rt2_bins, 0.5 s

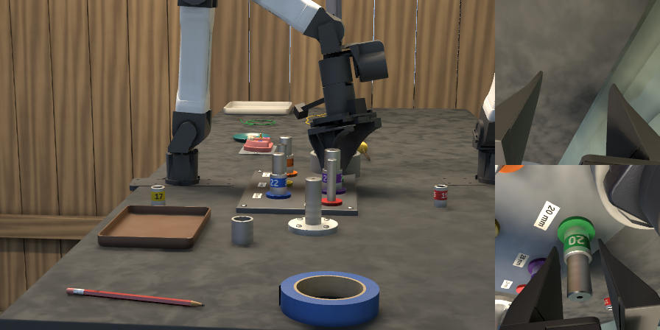R 100 -13 41, 19 15 -97, -64 77 -1, 45. L 397 296 112, -1 -1 -100, -3 100 -1, 75. Camera 1617 -162 349, -98 -1 -20, -1 100 0

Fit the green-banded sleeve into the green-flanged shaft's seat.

0 128 128 153 130 128 128 103 128 128 128 128 128 128 0
